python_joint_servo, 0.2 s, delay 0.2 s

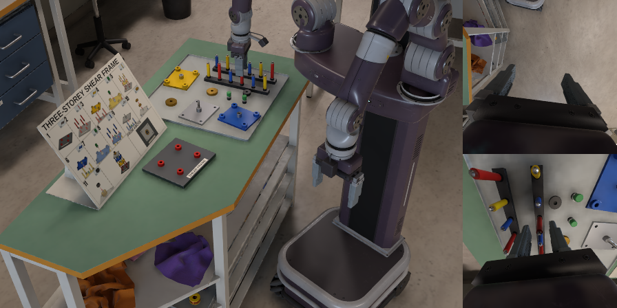R joints 94 30 50 90 -1 10 -32, 35 -512 865, 0 0 -100, 88 48 0, 38. L joints 4 26 19 96 0 39 -4, 461 213 1035, 0 0 -100, 0 100 0, 94. Torso joints 794. Base. Camera 1354 778 2031, -53 -55 -65, -70 71 -2
right.servo_j([1.648, 0.518, 0.880, 1.564, -0.015, 0.181, -0.565])
right.gripper.move(0.038)
left.servo_j([0.063, 0.448, 0.337, 1.682, 0.000, 0.675, -0.063])
left.gripper.move(0.094)
torso.move(0.794)
base.move(0.000, 0.000, 0.000)

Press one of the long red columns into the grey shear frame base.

right.servo_j([1.648, 0.564, 0.891, 1.533, -0.015, 0.151, -0.565])
left.servo_j([0.062, 0.448, 0.337, 1.682, -0.001, 0.675, -0.061])
base.move(0.000, 0.000, 0.001)
